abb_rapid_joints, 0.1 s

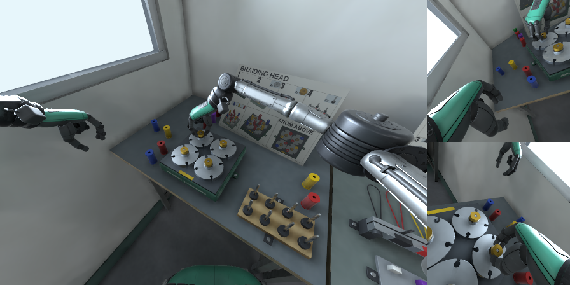R joints 89 12 -80 58 103 -64 -47, 587 60 92, 0 -1 -100, 7 100 -1, 19, tips 16 30 124, 24 64 125, 6 64 124, -10 40 61, -21 40 55. L joints 68 97 -58 116 91 -53 6, 467 388 157, 0 0 -100, -96 26 0, 38, tips 15 -20 124, 24 -73 125, 6 -73 126, -10 -40 66, -21 -39 60. Torso joints 218. Base. Head 1 36. Camera 155 1 470, 71 1 -71, 2 -100 0
T_ROB_R: MoveAbsJ [88.8,12.1,-80.1,57.9,103.5,-64.5,-46.8], vmax, fine, tool0;
T_ROB_R: g_MoveTo 18.8;
T_ROB_R: Set_thumb [16.0,30.3,123.7];
T_ROB_R: Set_index [23.7,64.0,124.5];
T_ROB_R: Set_middle [6.3,64.2,124.2];
T_ROB_R: Set_ring [-10.0,40.2,61.0];
T_ROB_R: Set_little [-20.9,40.2,54.9];
T_ROB_L: MoveAbsJ [67.7,97.4,-57.8,116.1,90.9,-52.7,5.5], vmax, fine, tool0;
T_ROB_L: g_MoveTo 38.1;
T_ROB_L: Set_thumb [14.9,-20.1,124.2];
T_ROB_L: Set_index [23.5,-73.0,125.3];
T_ROB_L: Set_middle [6.2,-73.3,125.6];
T_ROB_L: Set_ring [-9.5,-40.3,65.8];
T_ROB_L: Set_little [-21.5,-38.9,59.9];
Set_torso [217.7];
Set_base [0.0,0.0,0.0];
Set_head [1.0,36.0];

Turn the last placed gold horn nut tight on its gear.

T_ROB_R: MoveAbsJ [91.4,18.7,-86.5,73.4,89.0,-52.8,-9.9], vmax, fine, tool0;
T_ROB_R: g_MoveTo 4.3;
T_ROB_R: Set_thumb [18.0,56.6,113.5];
T_ROB_R: Set_index [21.6,51.8,120.4];
T_ROB_R: Set_middle [5.8,52.8,119.9];
T_ROB_R: Set_ring [-10.0,40.2,58.7];
T_ROB_R: Set_little [-20.9,40.2,52.9];
T_ROB_L: MoveAbsJ [67.7,97.4,-57.8,116.0,91.0,-52.6,5.4], vmax, fine, tool0;
T_ROB_L: g_MoveTo 38.2;
T_ROB_L: Set_thumb [15.1,-20.0,124.1];
T_ROB_L: Set_middle [6.2,-73.5,125.6];
T_ROB_L: Set_little [-21.1,-39.2,59.6];
Set_head [1.1,36.0];
